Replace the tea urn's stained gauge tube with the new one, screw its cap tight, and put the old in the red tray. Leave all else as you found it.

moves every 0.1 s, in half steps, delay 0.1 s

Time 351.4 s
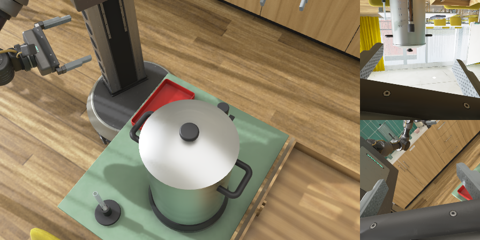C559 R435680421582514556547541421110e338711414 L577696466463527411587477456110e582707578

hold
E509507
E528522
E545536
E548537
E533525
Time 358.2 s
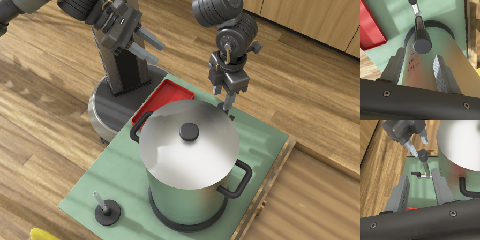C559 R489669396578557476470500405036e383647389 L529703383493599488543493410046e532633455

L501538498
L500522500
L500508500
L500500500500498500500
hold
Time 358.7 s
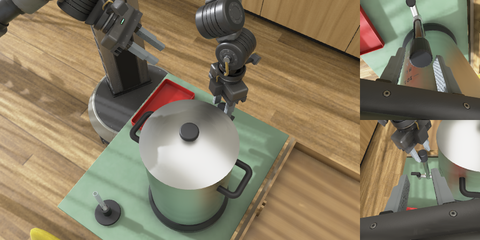C559 R489669396578557476470500405036e383647389 L529709382493599488543493410046e533636454

hold
hold
L502500501
L504500502
hold
hold
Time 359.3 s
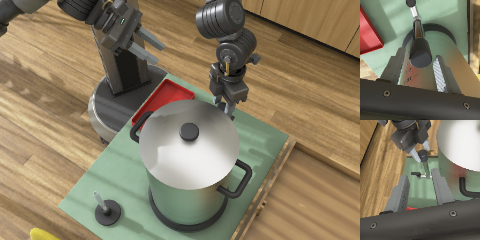C559 R489669396578557476470500405036e383647389 L530709382493599488544493410046e533636454

hold
L500498500500500500460
L500498500500500500460
L500500500500500500460
L500500500500500500460
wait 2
L500500500501478503500
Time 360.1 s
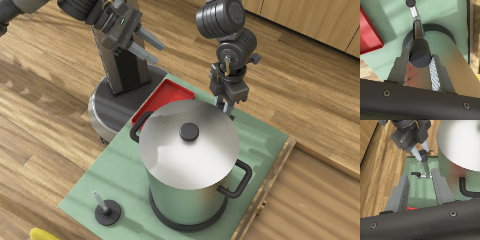C559 R489669396578557476470500405036e383647389 L530709382493599488544493410033e533636454

L500500500505436507500
L502500501507402512500
L499500502507390512500e501506498
L499500502509390513500e499498502
L499500502508392515500e495498497
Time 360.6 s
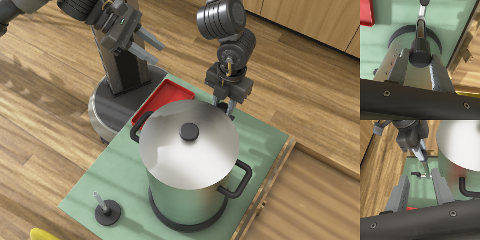C559 R489669396578557476470500405036e383647389 L530709382494599488591501458033e533637453

L499500502508392515500e498500499
L499500502508390515500e500500500
L499498502507390517500e501502498
L497498501507392517500e501504498
L497498501507390517500e504500502
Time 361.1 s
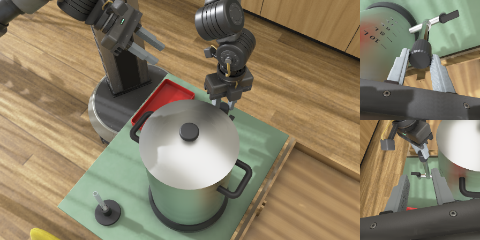C559 R489669396578557476470500405036e383647389 L530709382494599489585511552034e532638453

L497498501507390517500e507498503
L497498501506390516500e512498503
L497498501506392514500e511496505
R499500502 L497498501506392514500e509496504
L497500501508390515500
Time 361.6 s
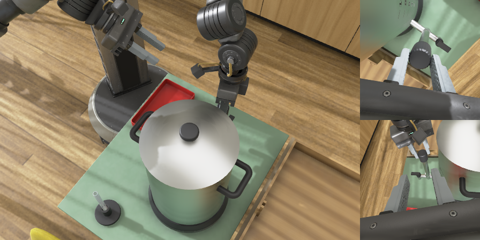C559 R489669396578557476470500405036e383647388 L530709382492599489512512599034e532637453

L497500501508390515500e506502501
L498500499509392513500e505496504
L498500499509392513500e501494503
L498500499509392513500
L498500499509392513500e504504502
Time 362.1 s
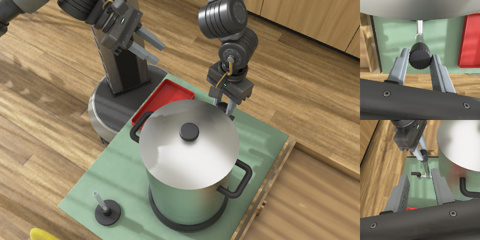C559 R489669396578557476470500405036e383647389 L530709382492599488418500557033e533638454

L498500499508390515500e505498503
L498500499508392515500e502500501
L498498499507390517500e501502498
L498500499506414514500
L498500499502456510500
